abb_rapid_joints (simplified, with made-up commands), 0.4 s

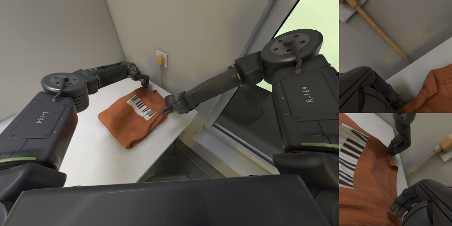R joints 102 21 -129 115 -145 55 -73, 488 -20 830, 6 2 -100, 96 27 6, 32, tips 12 16 104, 17 62 106, 3 62 105, -11 62 102, -23 63 92. L joints 84 18 -112 47 107 -36 -8, 689 122 800, -7 4 -100, -84 54 8, 0, tips 11 -29 105, 18 -42 105, 2 -42 106, -11 -39 102, -23 -40 92. Torso joints 669. Base. Head -3 56. Camera 126 -3 1327, 55 -3 -83, -5 -100 0
T_ROB_R: MoveAbsJ [102.3,20.5,-128.9,115.1,-144.5,55.3,-73.1], v10, fine, tool0;
T_ROB_R: g_MoveTo 32.5;
T_ROB_R: Set_thumb [12.2,16.5,104.4];
T_ROB_R: Set_index [17.3,61.6,105.6];
T_ROB_R: Set_middle [3.1,61.6,105.2];
T_ROB_R: Set_ring [-10.6,61.7,101.7];
T_ROB_R: Set_little [-23.2,63.5,91.9];
T_ROB_L: MoveAbsJ [83.7,17.9,-111.8,46.6,107.1,-36.4,-8.0], v10, fine, tool0;
T_ROB_L: g_MoveTo 0.0;
T_ROB_L: Set_thumb [10.6,-29.4,105.4];
T_ROB_L: Set_index [17.5,-41.6,105.3];
T_ROB_L: Set_middle [2.1,-41.9,106.1];
T_ROB_L: Set_ring [-10.5,-38.7,102.1];
T_ROB_L: Set_little [-22.9,-40.0,92.2];
Set_torso [669.5];
Set_base [0.0,0.0,0.0];
Set_head [-3.0,56.1];

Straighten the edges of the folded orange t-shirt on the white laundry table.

T_ROB_R: MoveAbsJ [101.4,21.7,-128.3,115.4,-146.3,54.7,-74.7], v20, fine, tool0;
T_ROB_R: g_MoveTo 32.7;
T_ROB_R: Set_thumb [12.2,16.6,104.4];
T_ROB_R: Set_index [17.3,61.5,105.6];
T_ROB_R: Set_middle [3.1,61.5,105.3];
T_ROB_R: Set_ring [-11.0,61.4,102.3];
T_ROB_R: Set_little [-23.7,64.1,91.5];
T_ROB_L: MoveAbsJ [84.0,18.0,-111.9,47.0,107.0,-36.5,-7.8], v10, fine, tool0;
T_ROB_L: Set_thumb [15.0,-52.5,96.3];
T_ROB_L: Set_index [16.8,-31.1,100.8];
T_ROB_L: Set_middle [4.3,-36.1,102.8];
T_ROB_L: Set_ring [-10.4,-38.6,101.8];
T_ROB_L: Set_little [-22.7,-40.4,92.1];
Set_torso [667.0];
Set_base [-0.1,0.2,0.0];
